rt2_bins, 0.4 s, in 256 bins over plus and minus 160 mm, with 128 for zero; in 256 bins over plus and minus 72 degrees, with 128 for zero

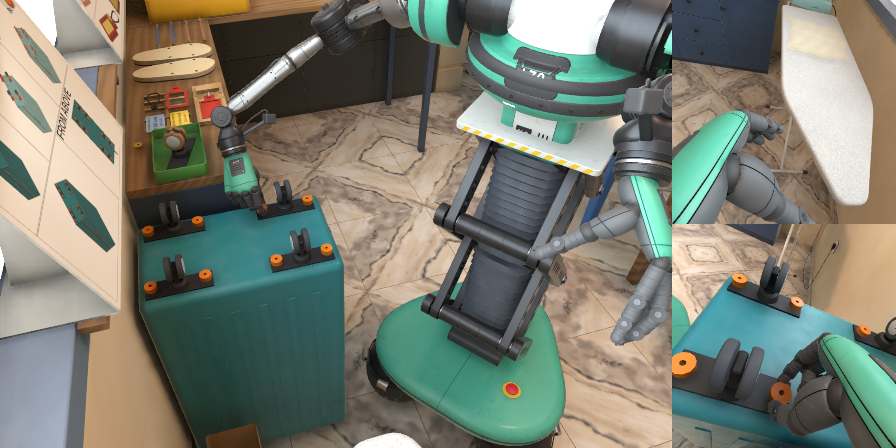R 287 -502 731, -18 18 -97, 72 70 -1, 9, tips 15 31 124, 16 64 125, 7 44 68, -9 40 60, -21 40 54. L 483 211 1110, 59 -40 -70, -37 -91 21, 96, tips 15 12 123, 21 -106 124, 4 -106 125, -13 -107 122, -28 -104 102. Base. Camera 944 232 1568, -58 -45 -68, -60 80 -2

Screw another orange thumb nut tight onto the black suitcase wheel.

0 127 128 129 128 127 71 255 127 117 132 127 138 131 128 128 129 128 128 129 128 128 129 128 128 128 128 128 128 0 128 128 128 128 128 128 128 128 128 128 128 128 128 128 128 128 128 128
